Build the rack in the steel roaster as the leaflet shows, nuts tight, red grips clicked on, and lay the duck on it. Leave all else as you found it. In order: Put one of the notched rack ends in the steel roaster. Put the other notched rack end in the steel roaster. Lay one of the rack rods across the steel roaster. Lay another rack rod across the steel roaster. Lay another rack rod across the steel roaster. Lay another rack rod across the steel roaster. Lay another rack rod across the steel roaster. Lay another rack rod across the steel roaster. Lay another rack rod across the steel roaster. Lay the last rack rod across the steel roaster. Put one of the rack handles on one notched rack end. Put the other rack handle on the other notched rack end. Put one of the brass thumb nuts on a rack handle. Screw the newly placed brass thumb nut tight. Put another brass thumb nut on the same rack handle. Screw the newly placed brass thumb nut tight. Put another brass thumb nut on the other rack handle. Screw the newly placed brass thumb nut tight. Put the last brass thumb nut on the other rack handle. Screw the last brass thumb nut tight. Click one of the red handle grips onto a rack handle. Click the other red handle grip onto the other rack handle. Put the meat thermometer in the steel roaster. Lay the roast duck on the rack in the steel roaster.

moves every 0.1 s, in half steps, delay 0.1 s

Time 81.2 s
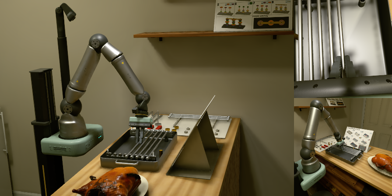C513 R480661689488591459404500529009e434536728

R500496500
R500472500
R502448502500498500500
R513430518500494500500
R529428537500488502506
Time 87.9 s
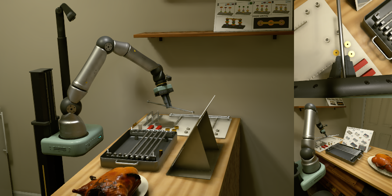C513 R525637771527591468423501436009e438540749

R430496420500530502500
R432500416500532502500
R435502413498532500500
R439506411498532500500
R443508410500532502500
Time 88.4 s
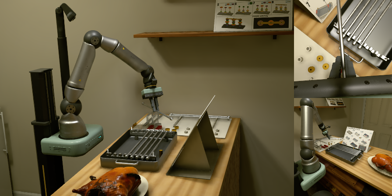C513 R503636746516591461407501463009e423532743

R448512409500534502500
R450514409500534500500
R454516408500532500500
R454518406500530500500
R456520406500530500500
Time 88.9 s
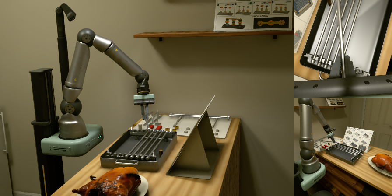C513 R490639723504591458400500491009e417529737

R458518408500532500500
R461518413500530500500
R464516423498526502500
R473512441498520502500
R482508461500512500500
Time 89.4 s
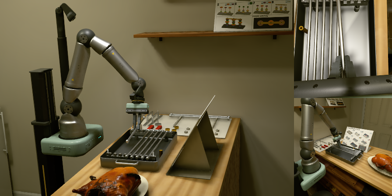C513 R477645696490591459403500523009e418529732

R491504480500506500500
hold
hold
hold
R500522500
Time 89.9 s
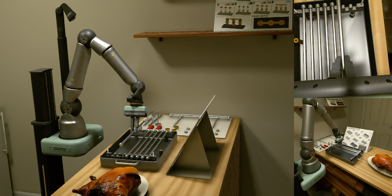C513 R474646690488591459404500529009e419530731

R500544500
R502548500e536514490
R500542500e532512489
R500538500
R500532502
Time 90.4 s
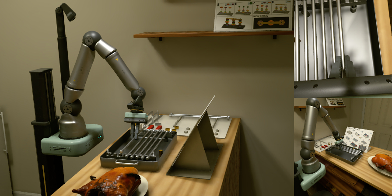C513 R474656690488591459404500529009e426533729

R500518502
hold
hold
R500500500500500498510
R500500500500500498505
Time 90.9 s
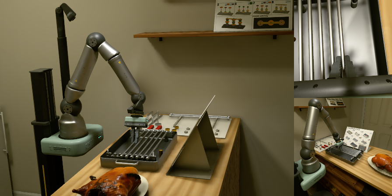C513 R474660690488591459404500529009e430534729

R500500500500500500500
hold
R500496500
R500474500
R502448502
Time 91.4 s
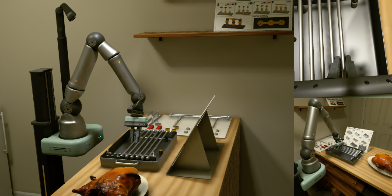C513 R474659690488591459404500529014e430534729

R512432516500496500500
R525430532500490500506
R544454556500480498500
R559484572500472498500
R566502581498470498500
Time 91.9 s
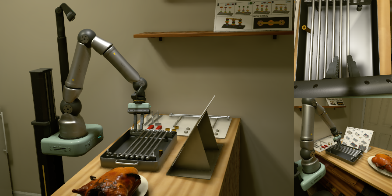C513 R482644700494591458402501517020e419530732

R566506583498470498500
R566504583500470498500
R566504583501472496500
R566506583501472496500
R566506583501470496500
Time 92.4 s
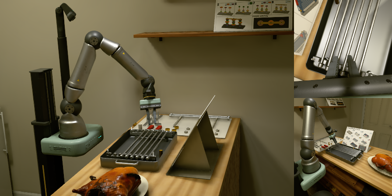C513 R500646723508590458401504489020e427533738

R566506583503470496500
R564504583503470496500
R566504583500470498500
R565504585500470498500e540526516
R565506585503470496500e540526515
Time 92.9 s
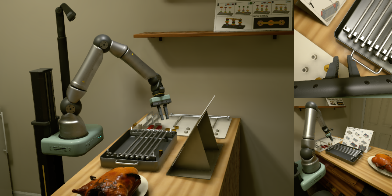C513 R519647746521590463408506461020e437538744

R564506583503470496500e540528518
R563506585501470496500
R563504585501470496500
R563504585502470498500
R563504585502470498500
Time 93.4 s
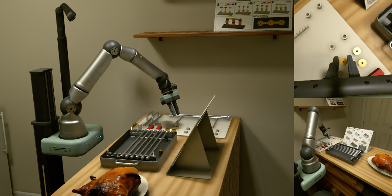C513 R535648768532590471421508439020e448546750

R565506585503470496500
R563504587503470496500
R563504585502472498500
R563504585502470498500e546560519
R563506585503470496500
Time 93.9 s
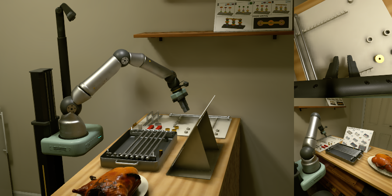C513 R554650795540590484444511418020e460560757

R562506581505472497500
R553504575504474499500
R545502562502478498500
R532502544500484498500
R520502527500490498500
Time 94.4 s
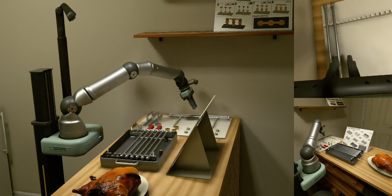C513 R569651815544590497465513407020e470579765

R510500514
hold
hold
hold
R508526499
R514552500
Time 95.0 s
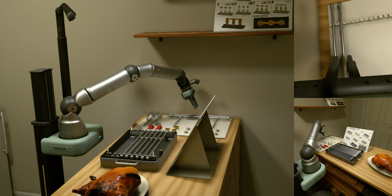C513 R571651817544590498468514406020e471583767

R516560503
R514552504
R509548506
R505540505
R502522502
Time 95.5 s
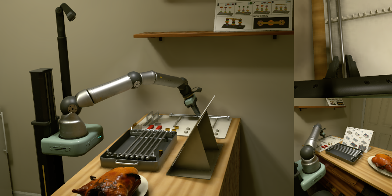C513 R574665818544590498468514406020e474594770

hold
hold
R500498500500500500480
hold
hold
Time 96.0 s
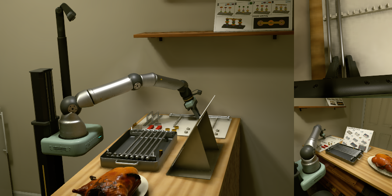C513 R575668818544590498468514406018e475596771

hold
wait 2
R500472500
R496444497
R485426481500506500500
R470426461500512502500e482418463
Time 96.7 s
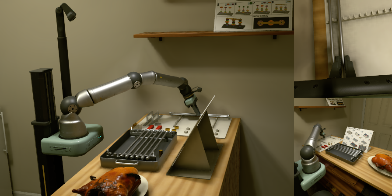C513 R574662818544590498468514406009e474593770

R451440440500520502500e473402453
R439464423498526502500e463400456
R434474417496530501500e456410461
R432476416498530502500e453420466
R432478416497528504500e452428468
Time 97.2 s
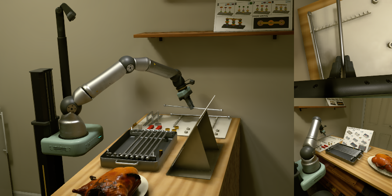C513 R563649803543590490453513413009e465567759

R432478416497528504500
R432478416497530504500
R432478416497530504500
R432482418497530504500
R430484416498530502500
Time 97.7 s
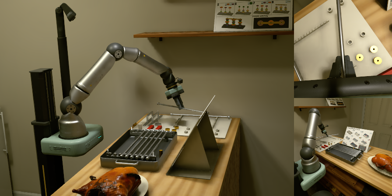C513 R542642778536590476428510431009e451549751

R430486416498530502500
R430490416499530504500
R430494416499528504500
R430496416497530504500
R430498418497530504500
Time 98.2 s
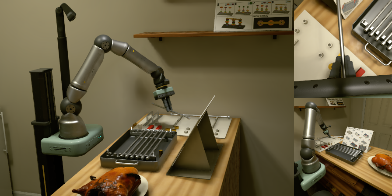C513 R522638754526590466412508454009e436538744

R432502418499530504500
R430504416499530504500
R430506418499528504500
R430510418499528504500
R430512420499530504500
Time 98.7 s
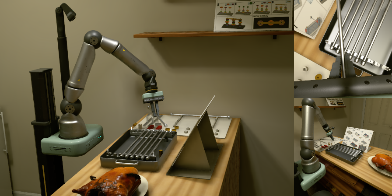C513 R503639731512591460402505481009e424532739

R430512420500530502500
R430512420498528502500
R430514420499528504500
R432516420499528504500
R435514425500526502500
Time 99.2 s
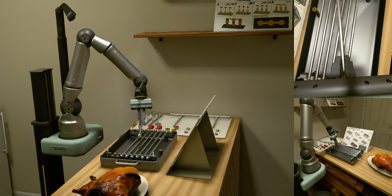C513 R483643708498591458400502509009e417529735

R443510436500524502500
R457508451500518502500
R471506467500512502500
R484502483
R497500495500502500500
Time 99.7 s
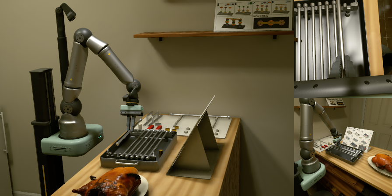C513 R470646693489591459404501527009e414528732

hold
hold
R500522502
R500546502e536512488
R500550500500500502500
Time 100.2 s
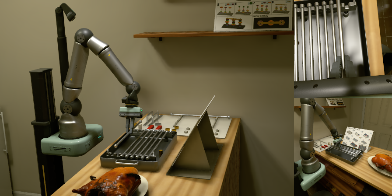C513 R468649692488591460404500529009e415529731

R500542500
R500536502
R500530500
R500518500
hold
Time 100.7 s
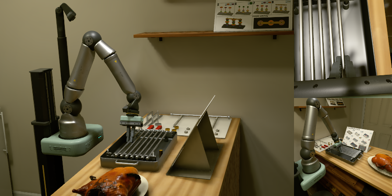C513 R468660692487591460404500529009e425532729

hold
R500500500
R500500500500500500510
R500500500500500500505
hold
hold
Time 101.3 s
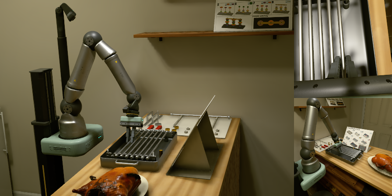C513 R468660692487590459404500529014e426532729

R500496500
R500474500
R502446502
R513430518500494498500
R531430537500488498503
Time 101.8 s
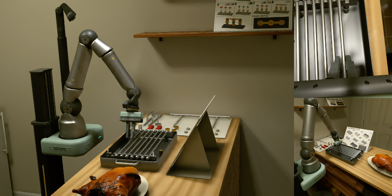C513 R469652693488591459404500529014e421530730

R551456559498480498500
R565486575498472498500
R570502584501470496500
R571506586501470496500
R572506584501470496500
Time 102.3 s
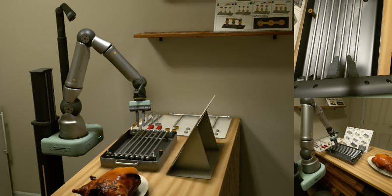C513 R485645712501591458400503506017e417529734

R572506584501470494500
R568506584501472494500
R569506586501472496500
R571506586501470496500
R569504586501470494500
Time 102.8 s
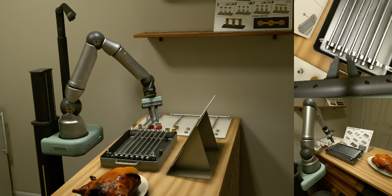C513 R505646736516590460403507478017e428533740

R569504586501470494500
R569504586503470496500
R571506586503470496500e544528515
R569506586503470494500e544530515
R569504586503472494500
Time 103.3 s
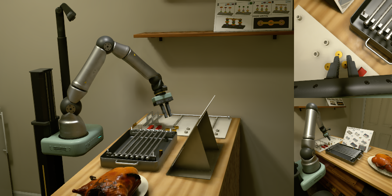C513 R524648760530590468414511451017e440540746

R569504588503470496500
R569506588503470496500
R569506586505470495500
R569504588505470495500
R567504588503470496500
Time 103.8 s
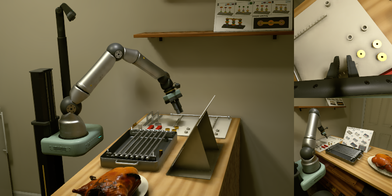C513 R542649782539590479429515431017e452551752

R567504588503470496500
R569504590505470497500e547564520
R567506590505470497500e547572520
R565506585505472497500
R559504576505474497500
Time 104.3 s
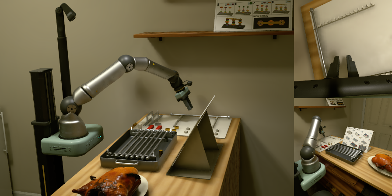C513 R562651809545589496454519413017e465568759

R549502562505478497500
R535502544502484498500
R522502530502490498500
R510500514
R503498505
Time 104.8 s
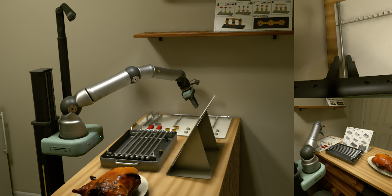C513 R572651823546588505468522408017e472585767

R500500500500500500500
hold
R502504500
R510524504
R515548506
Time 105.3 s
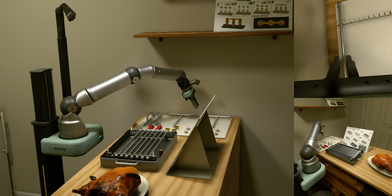C513 R573652823547588506469522408017e472586767

R517558507
R515554506
R511546508
R505538509
R501522504
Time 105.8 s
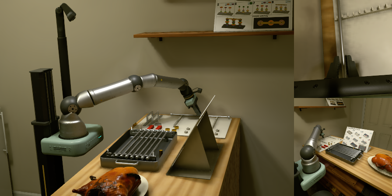C513 R577666825546588506469522408017e475599772

hold
hold
R500500500500500500483
hold
hold
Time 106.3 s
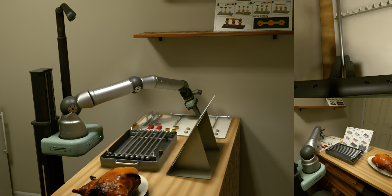C513 R577668825547588506469522408009e475601772

R500500500
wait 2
R500474500
R498446498
R484426483500504500500
R471424463498512502500
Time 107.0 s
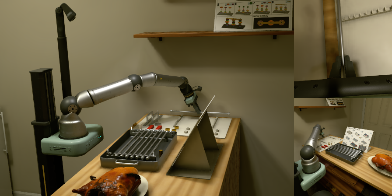C513 R576660825547588505468522408009e475598772

R455440440496518501500e477396452
R439464427496524501500
R432476418497528504500
R432478418497528504500
R434478419495526503500
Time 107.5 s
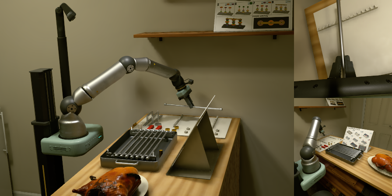C513 R561648807545589493449520416009e466570760

R432476418495526503500
R432478420497528504500
R432480420497528504500e452446470
R432480418497528506500
R432482418497528506500
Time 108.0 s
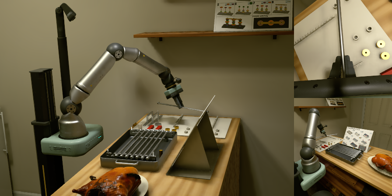C513 R544642786541589481431516430009e452550752

R432484420497528504500
R432488420497526504500
R430490420497526504500
R430492418497528506500
R430496420497528506500
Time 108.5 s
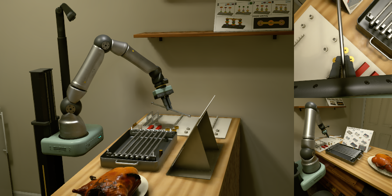C513 R523638761530590469413512452009e437538746

R430500418497528506500
R430502420497528504500
R430504420499528504500
R430506420499528504500
R430508420499526506500
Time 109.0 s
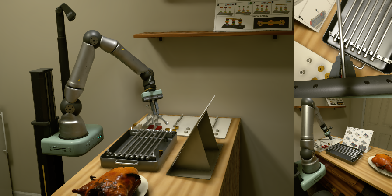C513 R503638738517590461403508477009e424532741

R429510422499526506500
R429512422499528504500
R429514422499528504500
R429514422499526504500
R429512422499526506500
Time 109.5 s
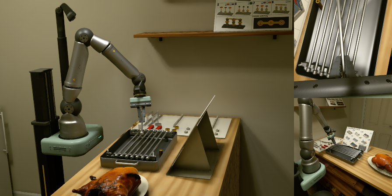C513 R483642716503591458400504503009e415528736

R431512424499528506500
R436512431499526504500
R443510438500522502500
R457508453500516502500
R473506467500510502500
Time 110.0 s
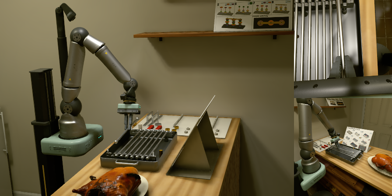C513 R465645697490591459403501526009e409527733

R486502486500506502500
hold
hold
R500500500
R500504500
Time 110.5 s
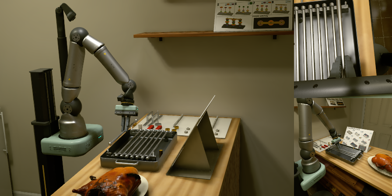C513 R463646694487591460404500530009e409527732

R500522500
R500542500500498500500
R500548498
R500542500
R500536500
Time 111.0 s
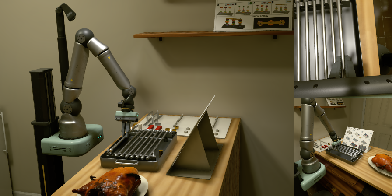C513 R462655694487590459404499529009e416529731

R500532500e528510488
R500520500
hold
hold
R500500500
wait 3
R500500500500500500510
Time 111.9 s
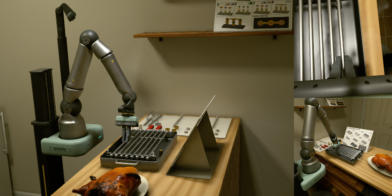C513 R462660694487590459404500529009e422531729

R500500500500500500505
hold
hold
R500490500
R500466500
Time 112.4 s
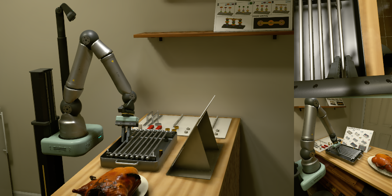C513 R462660694487590459404500529014e422531729

R501442508502500498500
R503428529
R508434554504502499516
R511466583508502499500
R514492602511502498500
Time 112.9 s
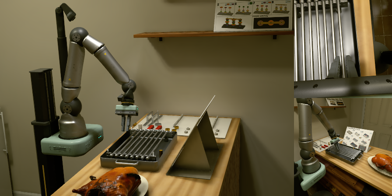C513 R463645700489591461404500529025e407527733

R515504608511502498500
R515506610511502498500
R517506608511502498500
R519504608511502496500
R521504607511502496500
